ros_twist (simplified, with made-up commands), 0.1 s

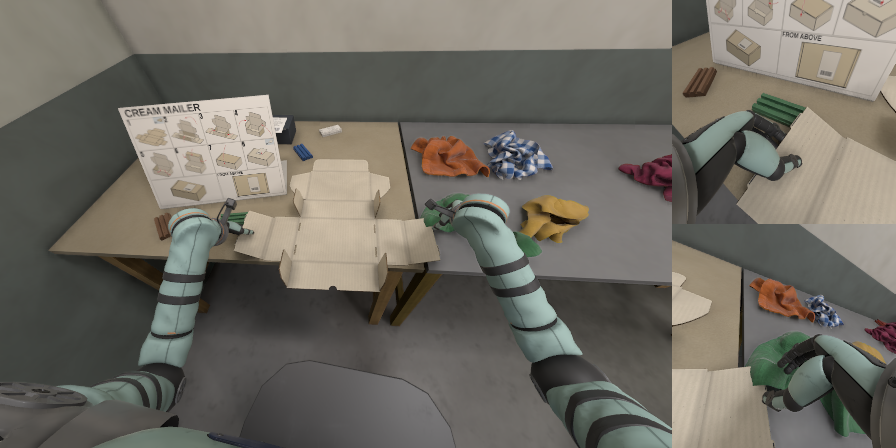R 568 -187 64, 18 26 -95, 85 -52 2, 37, tips 12 14 104, 18 64 105, 3 64 105. L 475 345 27, 38 -48 -79, -40 -85 33, 2, tips 16 -28 104, 19 -47 104, 4 -37 101. Base. Head 10 44. Camera 152 14 553, 59 13 -80, 17 -98 -3

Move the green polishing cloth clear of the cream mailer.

right_twist: {linear: {x: 0.082, y: -0.035, z: -0.002}, angular: {x: -0.51, y: 0.16, z: 0.85}}
right_gripper: {position: 0.037}
right_thumb: {thumb_x: 0.000, thumb_y: 0.000, thumb_z: 0.000}
right_index: {index_x: 0.000, index_y: 0.000, index_z: 0.000}
right_middle: {middle_x: 0.000, middle_y: 0.000, middle_z: 0.000}
left_twist: {linear: {x: 0.000, y: 0.000, z: 0.000}, angular: {x: 0.00, y: 0.00, z: 0.00}}
left_gripper: {position: 0.000}
left_thumb: {thumb_x: 0.000, thumb_y: 0.000, thumb_z: 0.000}
left_index: {index_x: 0.000, index_y: 0.000, index_z: 0.000}
left_middle: {middle_x: 0.000, middle_y: 0.000, middle_z: 0.000}
cmd_vel: {linear: {x: 0.000, y: 0.000}, angular: {z: 0.00}}
head: {pan: 0.00, tilt: 0.00}
